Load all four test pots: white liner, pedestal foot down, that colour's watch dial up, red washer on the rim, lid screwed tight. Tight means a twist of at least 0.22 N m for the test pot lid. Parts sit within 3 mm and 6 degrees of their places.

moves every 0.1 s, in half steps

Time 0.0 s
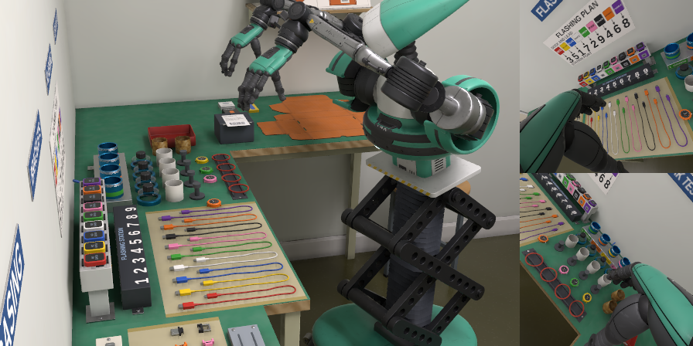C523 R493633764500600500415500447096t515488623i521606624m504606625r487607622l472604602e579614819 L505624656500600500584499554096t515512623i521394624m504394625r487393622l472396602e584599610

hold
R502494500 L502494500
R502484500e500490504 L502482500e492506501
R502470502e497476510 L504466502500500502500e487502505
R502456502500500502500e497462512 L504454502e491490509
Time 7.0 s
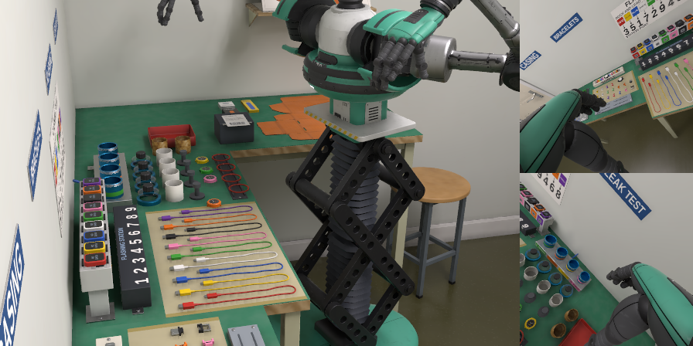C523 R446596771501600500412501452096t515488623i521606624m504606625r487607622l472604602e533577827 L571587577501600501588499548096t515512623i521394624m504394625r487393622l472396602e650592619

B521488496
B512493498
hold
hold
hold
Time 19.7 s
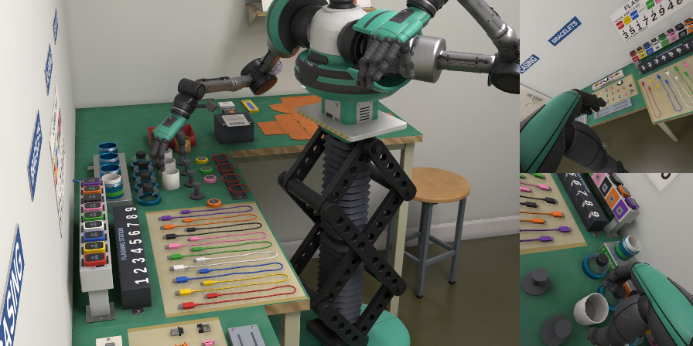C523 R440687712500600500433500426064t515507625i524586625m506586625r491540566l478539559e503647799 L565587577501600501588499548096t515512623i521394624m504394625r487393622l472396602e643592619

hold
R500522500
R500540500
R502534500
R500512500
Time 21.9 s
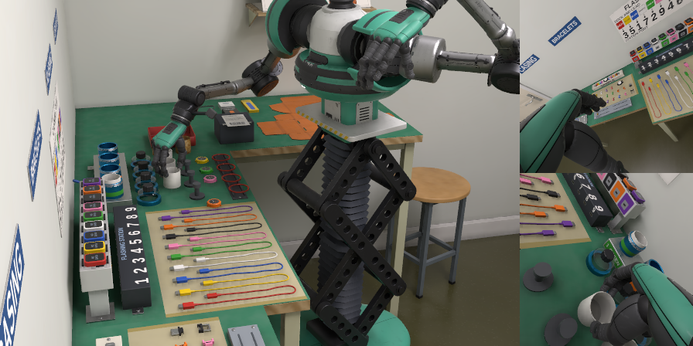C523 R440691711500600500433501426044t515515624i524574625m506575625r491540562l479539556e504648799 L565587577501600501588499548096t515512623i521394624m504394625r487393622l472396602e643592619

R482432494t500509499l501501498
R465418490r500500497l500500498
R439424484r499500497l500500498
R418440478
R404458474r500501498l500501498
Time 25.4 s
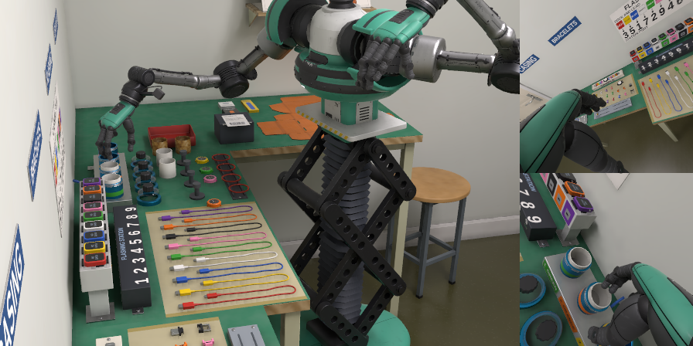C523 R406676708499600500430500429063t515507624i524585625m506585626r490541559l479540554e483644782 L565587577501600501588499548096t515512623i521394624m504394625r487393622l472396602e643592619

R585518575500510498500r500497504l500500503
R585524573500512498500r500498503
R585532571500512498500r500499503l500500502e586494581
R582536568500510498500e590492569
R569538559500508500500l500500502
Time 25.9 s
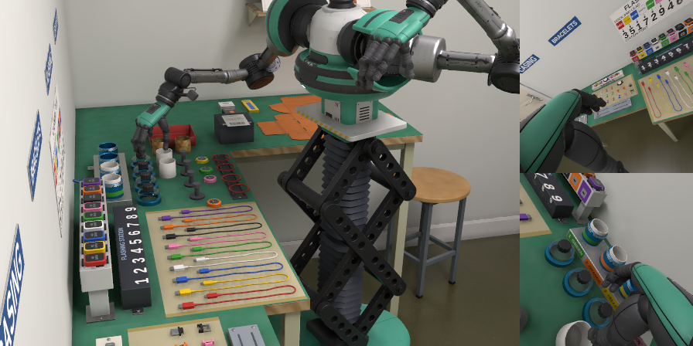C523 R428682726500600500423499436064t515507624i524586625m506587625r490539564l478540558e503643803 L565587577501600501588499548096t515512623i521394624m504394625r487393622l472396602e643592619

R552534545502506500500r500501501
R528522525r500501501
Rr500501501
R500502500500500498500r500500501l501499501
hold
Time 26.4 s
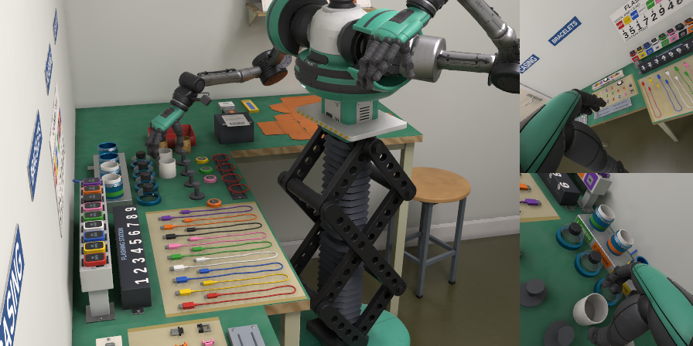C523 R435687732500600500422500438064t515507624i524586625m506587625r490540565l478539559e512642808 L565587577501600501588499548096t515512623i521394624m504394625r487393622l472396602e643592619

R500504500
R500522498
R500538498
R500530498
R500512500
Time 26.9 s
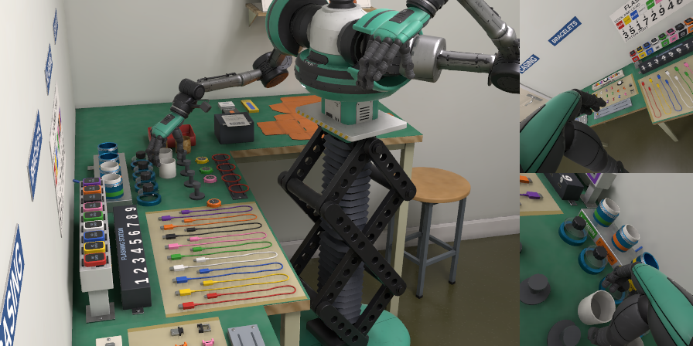C523 R435692731500600500422500438064t515507624i524586625m506587625r490540566l479539560e513644807 L565587577501600501588499548096t515512623i521394624m504394625r487393622l472396602e643592619

hold
hold
Rt500505500i500495500m500495500
R500500500
Ri500495500m500495500
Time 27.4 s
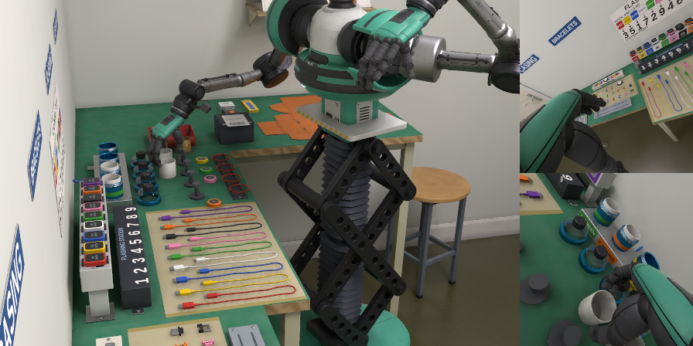C523 R435693732500600500421500438056t515511624i524582625m506582626r490540566l479539560e513644807 L565587577501600501588499548096t515512623i521394624m504394625r487393622l472396602e643592619

Rt500504500i500495500m500495500
Rt500504500i500495500m500495500
Rt500504500i500495500m500495500
Rt500504500i500495500m500494500
Rt500504500i500495500m500494500
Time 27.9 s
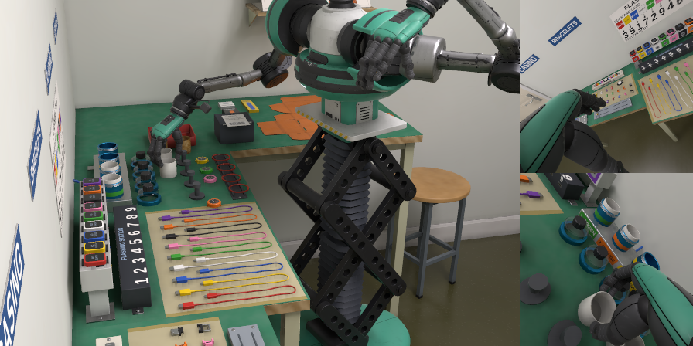C523 R435693731500600500421500438046t515515625i524576625m506576626r490540566l479539560e513644807 L565587577501600501588499548096t515512623i521394624m504394625r487393622l472396602e643592619

Rt500502500i499499500m500499500
Rt500507499i499498500m500498499r500501498l500501498
Rt500510498i499498499m500497498r500500497l501500497
Rt500509499l501500497
R500488500t500509499i500494499m500494499r500500497l501500497
R500468500r500500497
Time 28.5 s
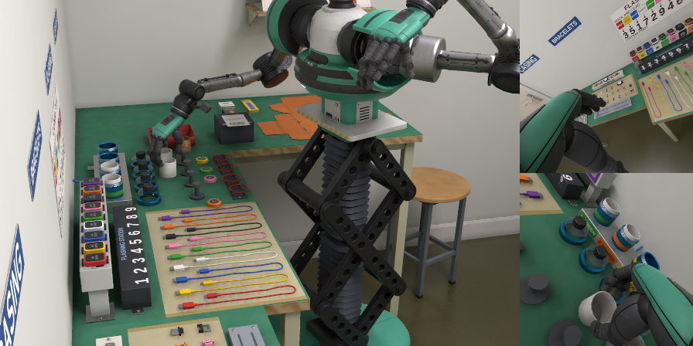C523 R435692732500600500421500438044t515516624i524575625m506576625r490540563l479539557e513643807 L565587577501600501588499548096t515512623i521394624m504394625r487393622l472396602e643592619

R490442497t501509499r500500497l500500498
R477422494i499496500r500500497l500500498
R451418489
R427432483r500501497l500501498
R408450479
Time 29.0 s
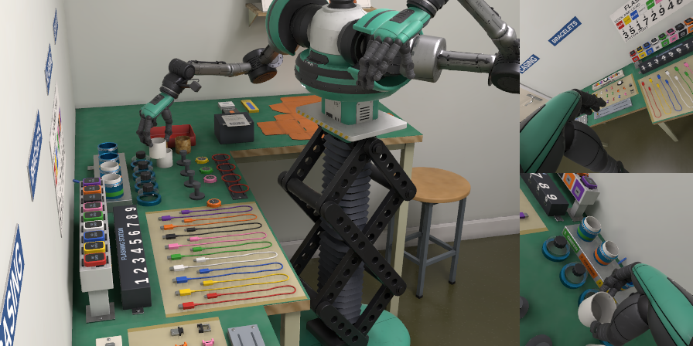C523 R428676730500600500421500438044t515516624i524575626m506575626r491540559l479539554e501640806 L565587577501600501588499548096t515512623i521394624m504394625r487393622l472396602e643592619

R398464476
R394478475r499501499l500501499
R394488475
R406500477
R424512480r500501499l500501499
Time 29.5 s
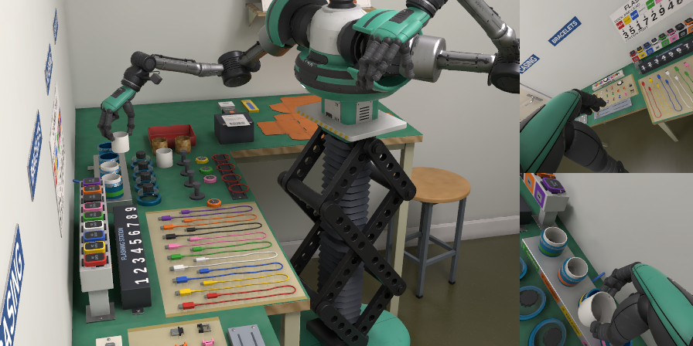C523 R399670724501600500422501438044t515516624i524575626m506575626r490541557l478541552e482639790 L565587577501600501588499548096t515512623i521394624m504394625r487393622l472396602e643592619

R451516487
R478510496
hold
R502500500
hold
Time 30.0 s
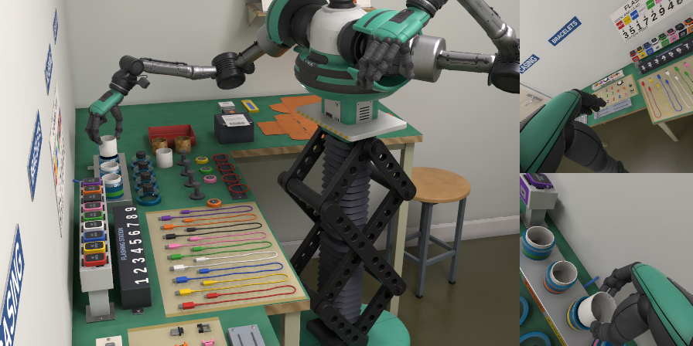C523 R393672722500600500421500438044t515516624i524575626m506575626r490542556l478542551e479639785 L565587577501600501588499548096t515512623i521394624m504394625r487393622l472396602e643592619

R500502498
R500506498
R500510498
R502512500
R502516500
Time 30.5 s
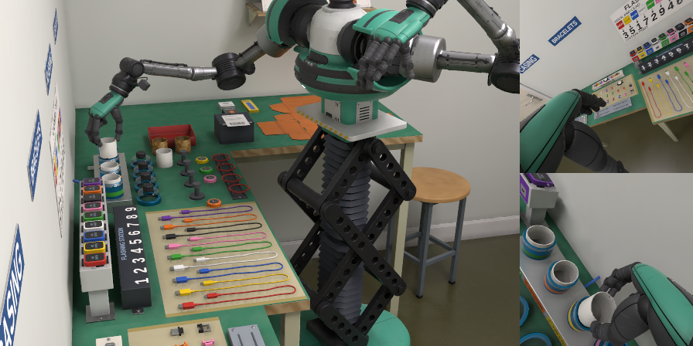C523 R393673722500600500421500438044t515516624i524575626m506575626r490542556l478542551e479639784 L565587577501600501588499548096t515512623i521394624m504394625r487393622l472396602e643592619

R500526500
R500538500
R500544500
R500536500
hold
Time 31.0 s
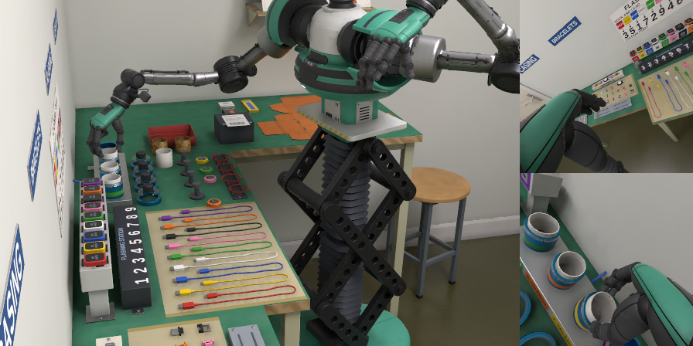C523 R393682722500600500421500438044t515516624i524575626m506575626r490542556l478542551e481641783 L564587577501600501588499548096t515512623i521394624m504394625r487393622l472396602e643592619

R502504500
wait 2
Rt500505500i500498500m500497500
Rt501500500i500499500m500500501
Rt500499500i500501500m500501500
R500498500t500498500i500502500m500502500
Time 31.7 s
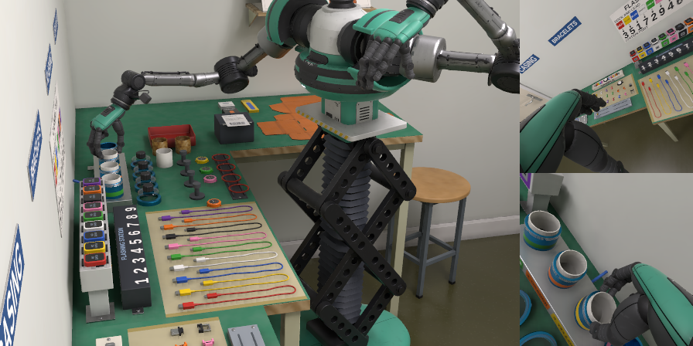C523 R393683722500600500421500438046t515514624i524575626m506576626r490542556l478542551e481642784 L565587577501600501588499548096t515512623i521394624m504394625r487393622l472396602e643592619

R500486500t500498500i500503500m500503500
R504470502t500497500i500503500m500503500
R522462520t500493500i500509500m500509500r500499504l501498502
R546468541i500509500l500499503
R569486559t500496500r500499507l501498506
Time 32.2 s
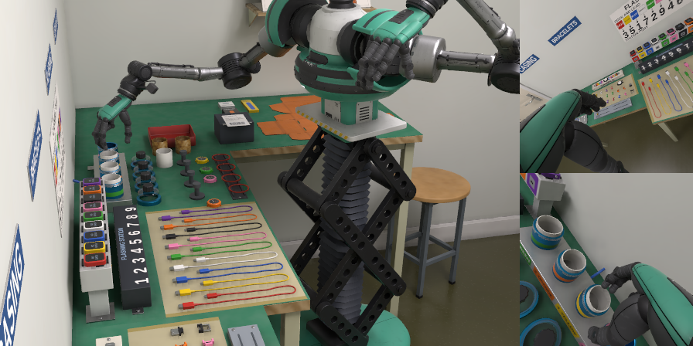C523 R399676727500600500421500438063t515508624i524585626m506585626r490541560l478541553e484640790 L564587577501600501588499548096t515512623i521394624m504394625r487393622l472396602e643592619

R580504568m500502499
R585516571r500500504l500500503e578486584
R586524569r500500502l500500502
R584532569r500500502l500500502
R580534566
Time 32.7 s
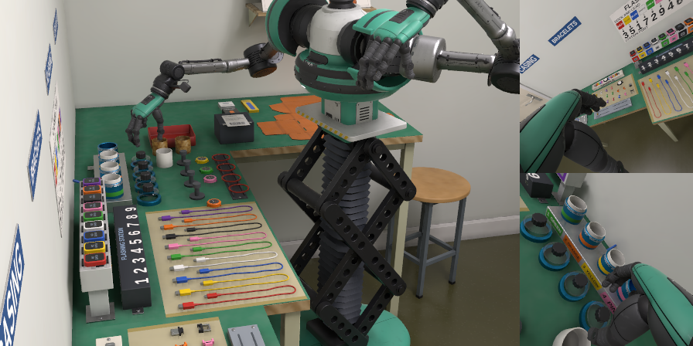C523 R421681744499600500422500438065t515507624i524587626m506586625r490541565l479540559e504636810 L565587577501600501588499548096t515512623i521394624m504394625r487393622l472396602e643592619

R569536557
R550534543
R526522525
R509510509
hold
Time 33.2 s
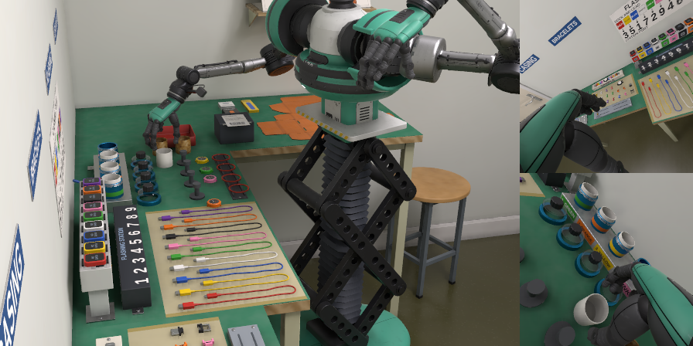C523 R430687752500600500422500438065t515507624i524587626m506586625r490541566l479540559e518636815 L565587577501600501588499548096t515512623i521394624m504394625r487393622l472396602e643592619

hold
R500522500
R500540500
R500534500
hold
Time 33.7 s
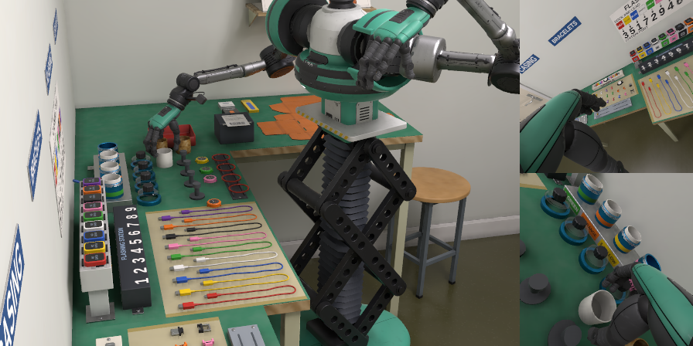C523 R430693752500600500422500438065t515507624i524587626m506586625r490541566l479540559e518637814 L565587577501600501588499548096t515512623i521394624m504394625r487393622l472396602e643592619

hold
hold
Rt500505500i500497499m500495500
hold
Ri500496500m500495500
Rt500504500i500495500m500495500
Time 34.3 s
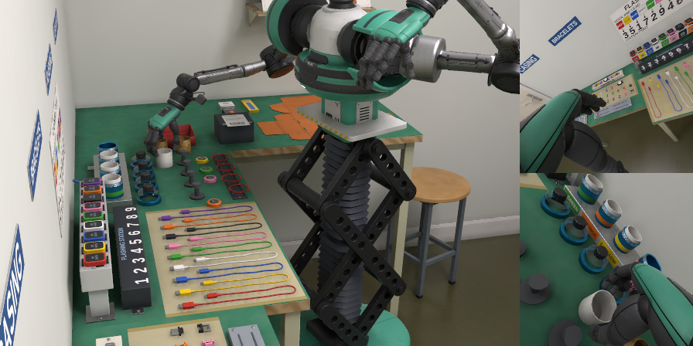C523 R430693752500600500422500438056t515511624i524583625m506581625r490541566l479540559e518637814 L565587577501600501588499548096t515512623i521394624m504394625r487393622l472396602e643592619

Rt500504500i500495500m500495500
Rt500504500i500495500m500495500
Rt500504500i500495500m500495500
Rt500504500i500495500m500495500
Rt500499500i500495500m500501500
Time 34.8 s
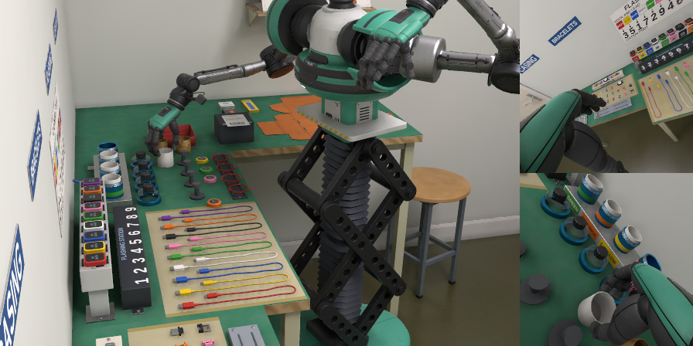C523 R430693752500600500422500438046t515515625i524576625m506576625r490541566l479540559e518637814 L565587577501600501588499548096t515512623i521394624m504394625r487393622l472396602e643592619

Rt499500500i499500500m500499500
Rt500506499i500499500m500498499
Rt500511499i499497500m500495499r500500497l500500498
R500488500
R498468500i500495499m500494499r500500497l501500497
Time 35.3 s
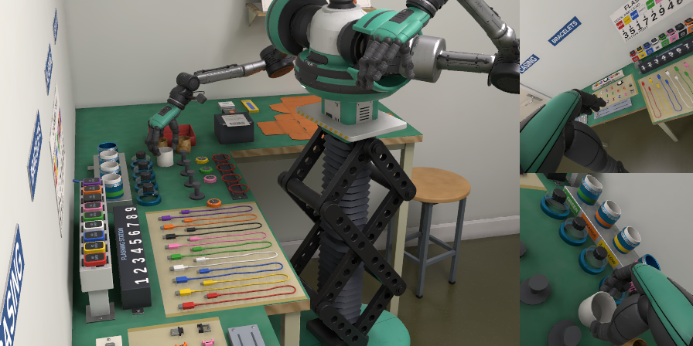C523 R430692752500600500422500438045t515516624i524575626m506576625r490541563l478540558e518637814 L565587577501600501588499548096t515512623i521394624m504394625r487393622l472396602e643592619

R490442499i500495499r500500497
R474422495l501501498
R451420491r500500497l500500498
R427432485
R407450483t501510499r500501497l500500498
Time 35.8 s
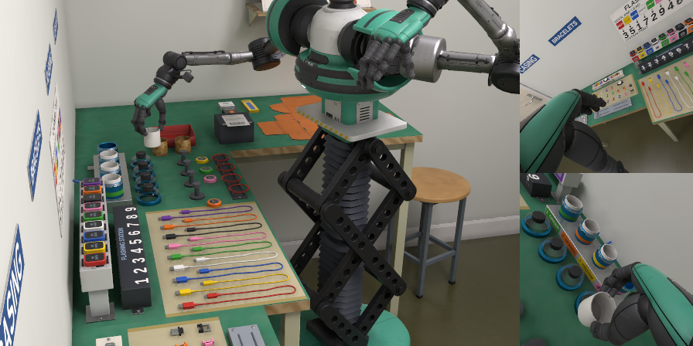C523 R418674749500600500422500438044t515516625i524574625m506575625r490540559l479540554e507632814 L565587577501600501588499548096t515512623i521394624m504394625r487393622l472396602e643592619

R397464482
R393476481r500501498l500501498
R391488481
R403500480r499501498l500501498
R424512480
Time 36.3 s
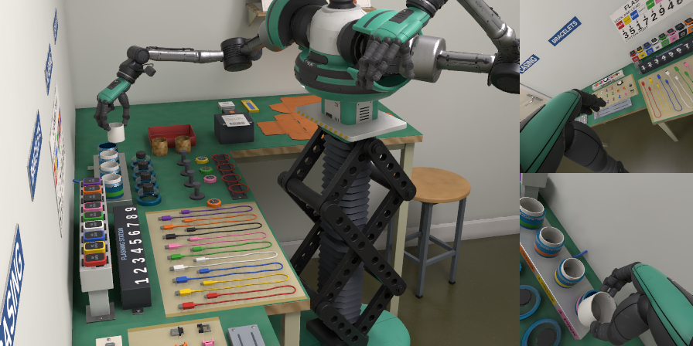C523 R392670745501600500421501438044t515516625i524574625m506575625r490542556l478541551e485630802 L564587577501600501588499548096t515512623i521394624m504394625r487393622l472396602e643592619

R451516485
R479510492
R496504498
hold
hold
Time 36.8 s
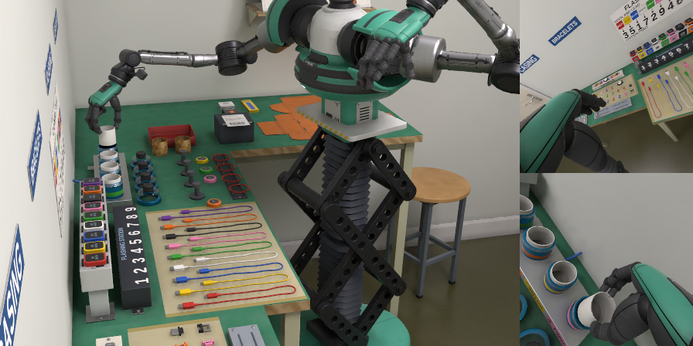C523 R388672744500600500421500438044t515516625i524574625m506575625r490542556l478541551e481631796 L565587577501600501588499548096t515512623i521394624m504394625r487393622l472396602e643592619

R500504498
R498508498
R498512500
R500514500
R500522500
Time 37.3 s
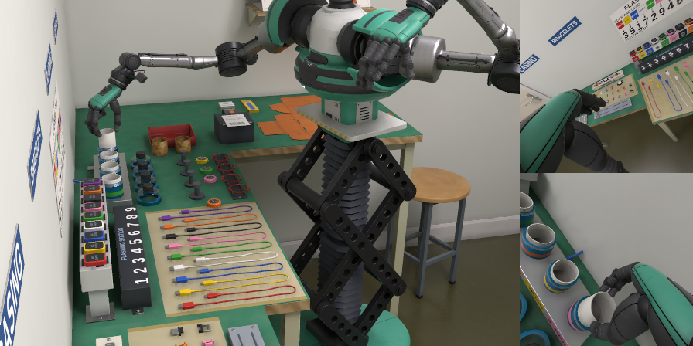C523 R388674744500600500422500438044t515516625i524574625m506575625r490542556l478541551e481632795 L565587577501600501588499548096t515512623i521394624m504394625r487393622l472396602e643592619

R500532500
R500540500
R502542500
R500528500
hold
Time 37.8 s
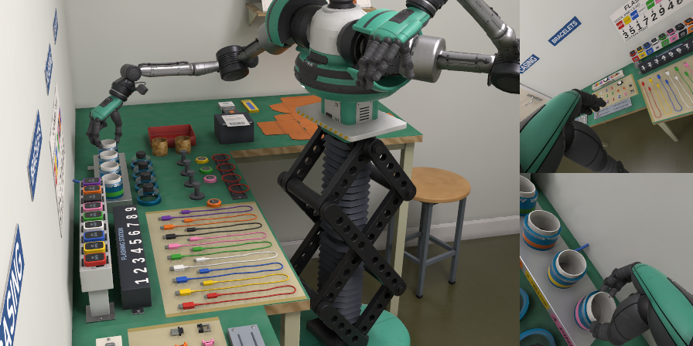C523 R388683744500600500421500438044t515516625i524574625m506575625r490542556l478541551e482635794 L564587577501600501588499548096t515512623i521394624m504394625r487393622l472396602e643592619

hold
hold
Rt501507499i499497499m500496499r500501500
Rt500502500i500499500m500499500
Rt500499500i500501500m500501500r500499500
R500498500t500499500i500502500m500502500r500499500
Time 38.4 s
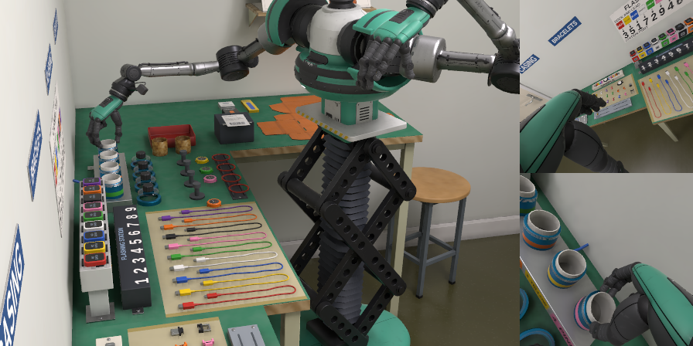C523 R388683744500600500421500438046t516514625i524575625m506575625r490542556l478541551e482635794 L565587577501600501588499548096t515512623i521394624m504394625r487393622l472396602e643592619

R500486500t500499500i500502500m500502500
R504470496t500498500i500503500m500503500
R528464481500498500500t500495500i500507500m500506500r500500501l500499501
R556470461500494500500t500494500i500508500m500508500r500498503l501498503
R580486446500490500500t500496500r500499506l500498505
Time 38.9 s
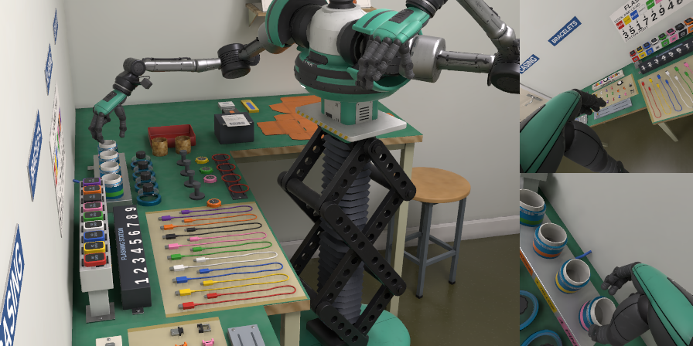C523 R393677740500600500423500437058t516510625i524582625m506582625r490541557l478540552e484634797 L564587577501600501588499548096t515512623i521394624m504394625r487393622l472396602e643592619

R590498439498490500500r500499504
R597510435498490498500r500500503l500500502
R595512433500490498500r500500502l501500502
R595516433500490500500r500500502
R595518433500490500500r500500502
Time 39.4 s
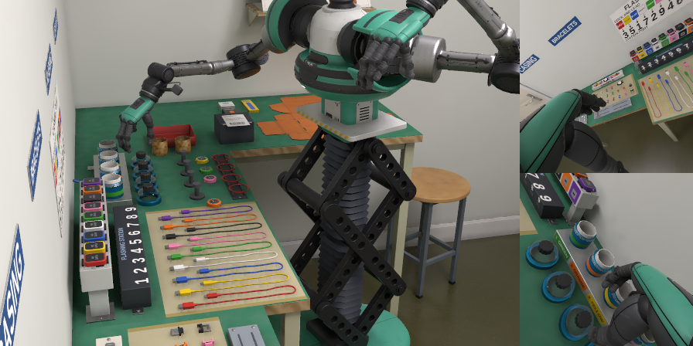C523 R417679723499600500429500430062t515508625i524585625m506585625r490540563l479539557e491636802 L565587577501600501588499548096t515512623i521394624m504394625r487393622l472396602e643592619

R595520435500490498500r500500502l500500502
R595520435500490498500r500500502
R595520435498490498500r500500502
R595522433498490500500l501500501
R595522435500490500500
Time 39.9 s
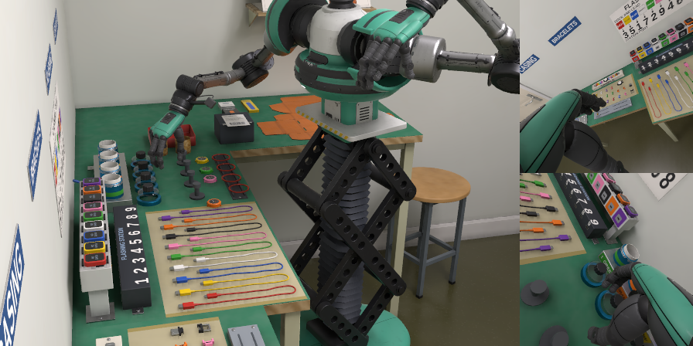C523 R442684706500600500435499424062t515508625i524585625m506585625r490540566l478539559e497643800 L565587577501600501588499548096t515512623i521394624m504394625r487393622l472396602e643592619

R593522437500490500500
R580520446500492500500
R563516456500494500500
R535508475500496498500
R513502491
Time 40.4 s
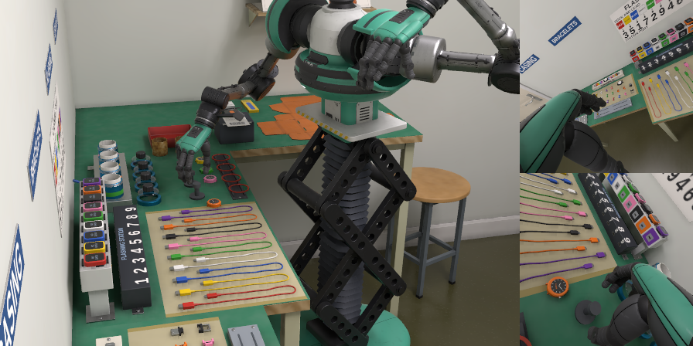C523 R460688693500600500440500420062t516508625i524585625m506585625r490540566l479539559e501650793 L565587577501600501588499548096t515512623i521394624m504394625r487393622l472396602e643592619

hold
hold
R500522502t499502500i500497500m500497500
R502542502t499508500i500491500m500492500
R504534502t500511500i500488500m500488500
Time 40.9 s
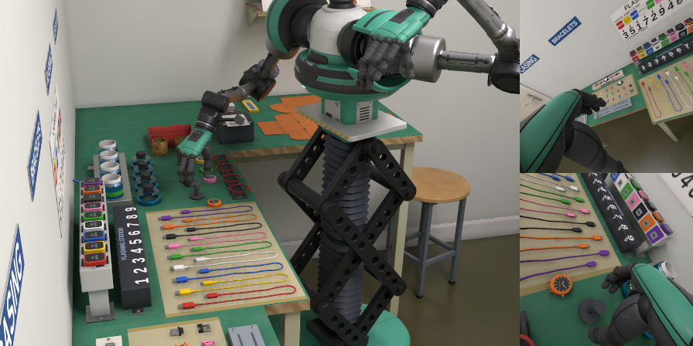C523 R460693694500600500440500420057t515510625i524581625m506582625r490540566l479539559e502651793 L565587577501600501588499548096t515512623i521394624m504394625r487393622l472396602e643592619

R500512502t500511500i500495500m500493500
Rt500503500i500495500m500495500
Rt500503500m500497500
Ri500498500m500498500
Rt500507499i499496500m500496499r500500498l500501498
Rt500504500i500495500m500495500r500500501l500500501
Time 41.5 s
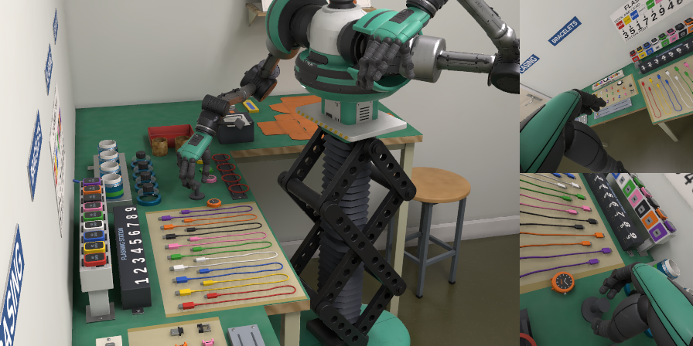C523 R460694694500600500440500420036t515521625i524572625m506572625r490540565l479539559e503651793 L565587577501600501588499548096t515512623i521394624m504394625r487393622l472396602e643592619

Rt500505500i500495500r500500501l500500501
Rt500504500i500495500m500496500r500500501
Rt500505500i500495500m500495500
Rt500505500i500495500m500495500
Rt500505500i500495500m500495500
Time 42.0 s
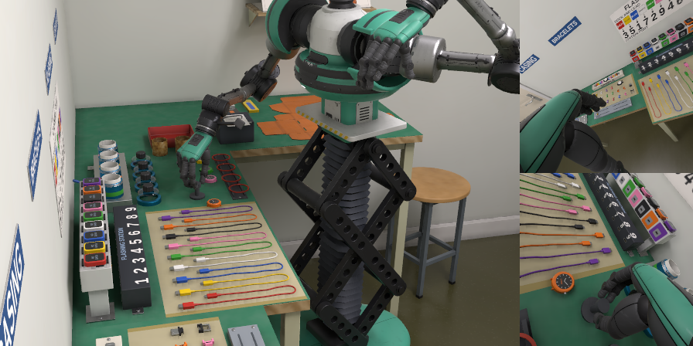C523 R460694694500600500440500420020t515529625i524564625m506564625r490540566l479539560e503651793 L565587577501600501588499548096t515512623i521394624m504394625r487393622l472396602e643592619

Rt500505500i500495500m500495500
Rt500501500i500499500m500499500
Rt500506498i499498499m500498499r500500499l500500499
Rt501509497i499496498m500497498r500500497l501500497
R500488500m500496498
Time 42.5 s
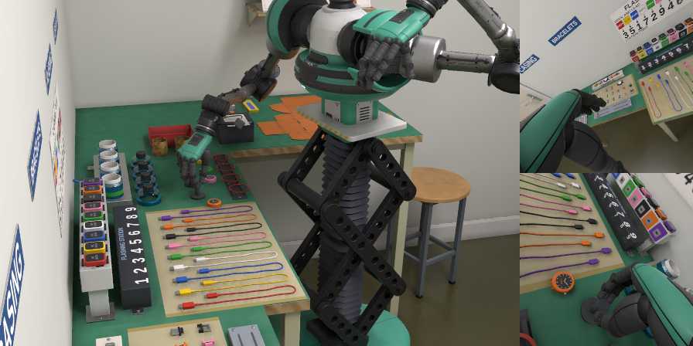C523 R460694694500600500440500420017t515530624i524562625m506563625r490540565l479539559e503651793 L565587577501600501588499548096t515512623i521394624m504394625r487393622l472396602e643592619

R500468500t501509498i499495499m500495498r500500497l501500497
R488444497r500500497l501500497
R471424491r500500497
R443422484r500500497l500500498
R418434478r500500497l500500498
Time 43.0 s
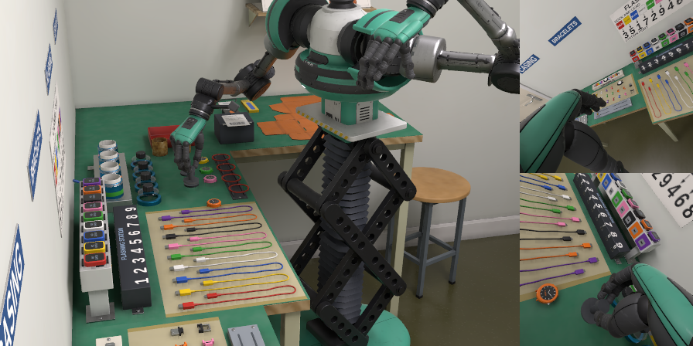C523 R456682693500600500440500420016t515530624i523561626m507562625r490540561l480539555e496649790 L565587577501600501588499548096t515512623i521394624m504394625r487393622l472396602e643592619

R402452472
R394464469r500501498l500501498
R392474469
R390480471
R390486471r499501499l500501499
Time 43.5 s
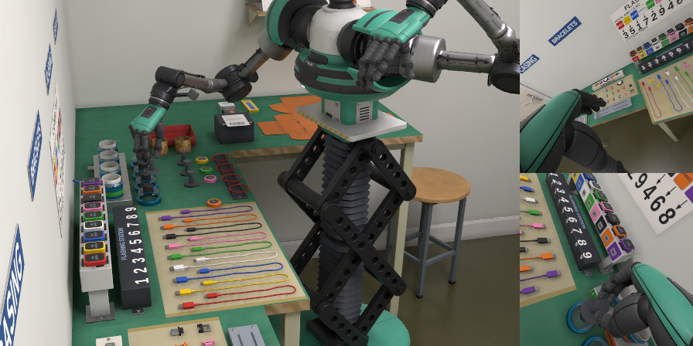C523 R430672686501600500440501420016t515530624i523561626m507562625r491541558l479540552e481646775 L565587577501600501588499548096t515512623i521394624m504394625r487393622l472396602e643592619

R388490471
R398494474
R416498478r500501499l500501499
R445500487
R477502494
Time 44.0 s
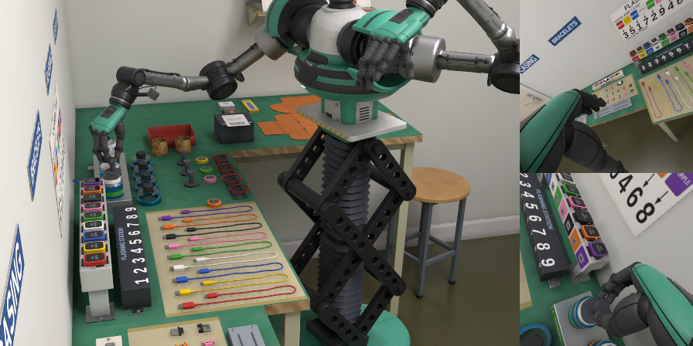C523 R404669679501600500440501420016t515530624i523561626m507562625r490542556l478542551e472639760 L564587577501600501588499548096t515512623i521394624m504394625r487393622l472396602e643592619

hold
hold
R500500502500500502500
R498504500
R500514500
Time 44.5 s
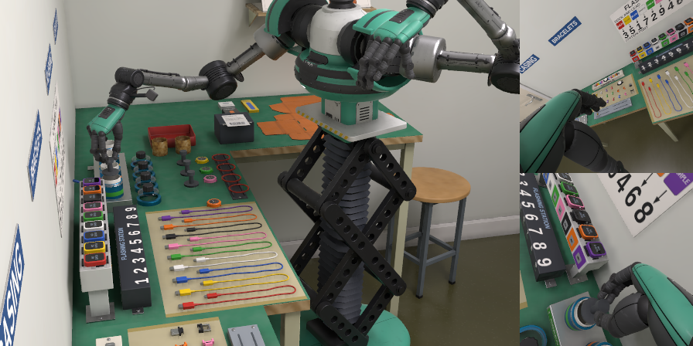C523 R403670679500600500440500420016t515530624i523561626m507562625r490542556l478542551e472639759 L565587577501600501588499548096t515512623i521394624m504394625r487393622l472396602e643592619

R500520500
R500516502
R500514500
R502518500
R502528500
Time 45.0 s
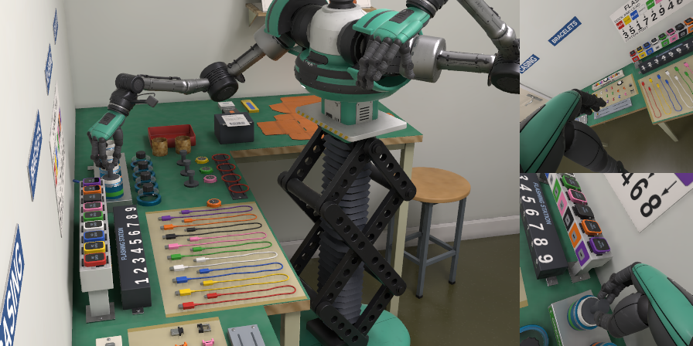C523 R404675679500600500440500420016t515530624i523561626m507562625r490542556l478542551e473641759 L565587577501600501588499548096t515512623i521394624m504394625r487393622l472396602e643592619

R500536502
R500532500
R500518500
hold
hold
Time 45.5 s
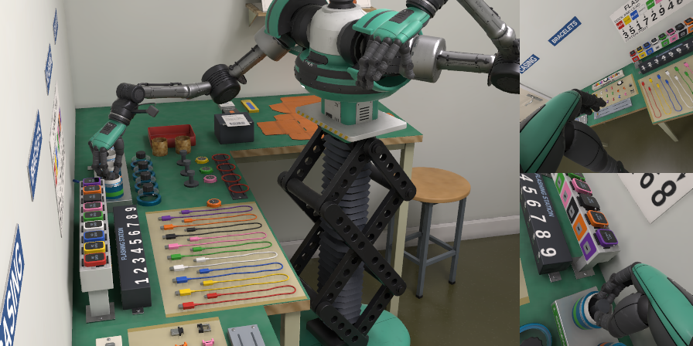C523 R404681679500600500440500420016t515530624i523561626m507562625r490542556l478542551e474642759 L565587577501600501588499548096t515512623i521394624m504394625r487393622l472396602e643592619

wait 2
Rt500507498i500496499m499496499r500501500
Rt500502500i500499500m500499500
Rt500499500i500501500m500501500r500499500
R500498500t500499500i500501500r500499500
R500490500t500498500i500502500m500502500
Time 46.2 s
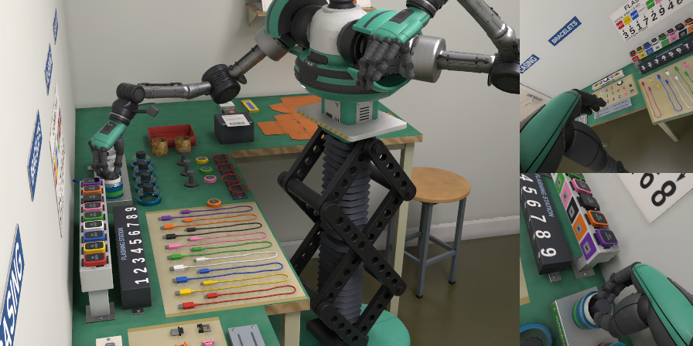C523 R404681679500600500440500420019t515529625i524562626m506564626r490542556l478542551e474642759 L565587577501600501588499548096t515512623i521394624m504394625r487393622l472396602e643592619

R504482504t500498500i500503500m500503500
R522482518t500495500i499507500m500506500r500500501l500499501
R549490535t500493500i500509500m500507500r500498503
R573502551r500499506l500499504
R586512563l501499503
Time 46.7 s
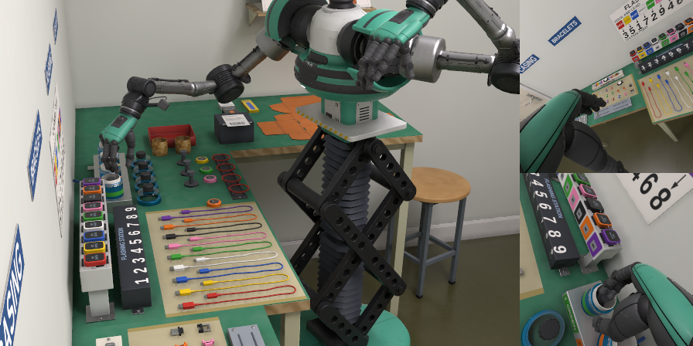C523 R410678683499600500440499420033t515523625i523571626m506570626r490540558l478541552e478645769 L564587577501600501588499548096t515512623i521394624m504394625r487393622l472396602e643592619

R594520568r500500503l501499506
R594522568r500500502
R594524568r500500502l500499504
R592524567r500500502l500500502
R594526568r500500502
